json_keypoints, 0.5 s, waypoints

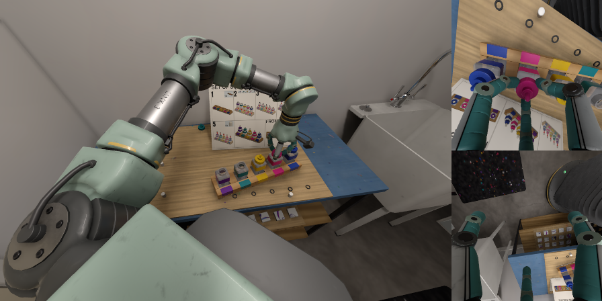R 334 -421 278, 0 0 -100, 0 100 0, 142, tips 0 -82 147, 71 41 147, -71 41 147. L 532 84 122, 0 0 -100, -99 -11 0, 31, tips 0 25 146, 21 -10 145, -19 -13 145. Base. Head 32 47. Camera 93 41 558, 57 37 -73, 54 -84 0
{"right": {"points": [334.6, -420.7, 398.2, 334.3, -501.6, 278.1, 334.5, -339.5, 278.4], "thumb": [0.0, -81.9, 146.7], "index": [70.7, 40.8, 146.7], "middle": [-70.7, 40.8, 146.7]}, "left": {"points": [532.5, 83.6, 242.2, 506.6, 80.9, 122.3, 557.4, 86.6, 122.0], "thumb": [0.0, 24.7, 145.6], "index": [21.2, -9.5, 145.3], "middle": [-18.6, -13.0, 145.0]}, "base": [0.0, 0.0, 0.000], "head": [0.565, 0.820]}

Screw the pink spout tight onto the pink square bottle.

{"right": {"points": [334.5, -420.8, 398.2, 334.3, -501.7, 278.0, 334.5, -339.6, 278.3]}, "left": {"points": [532.1, 83.6, 241.9, 503.3, 80.6, 122.0, 559.7, 87.0, 121.8], "thumb": [0.0, 28.8, 145.9], "index": [24.1, -11.3, 145.8], "middle": [-21.3, -14.2, 145.4]}}
